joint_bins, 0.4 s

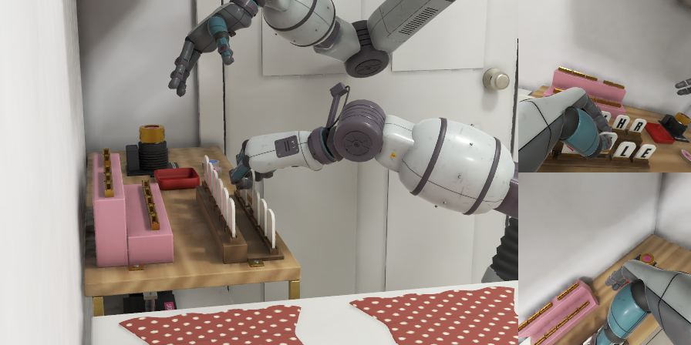R joints 44 44 -29 120 44 -81 107, 676 -154 261, 20 73 -65, 70 -57 -43, 119, tips 21 -14 152, 30 130 154, 6 130 155. L joints 9 12 -9 118 34 -50 40, 600 55 93, 21 -77 -61, -97 -22 -7, 0, tips 22 -47 153, 29 -67 154, 6 -69 154. Torso joints 538. Base. Camera 791 1537 482, -13 -96 -25, -99 14 -1

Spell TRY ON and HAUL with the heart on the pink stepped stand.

128 128 128 128 128 128 128 255 128 128 128 128 128 128 128 128 128 150 133 135 142 131 96 144 0 128 128 128 128 128 128 128 128 128 128 128 128 128
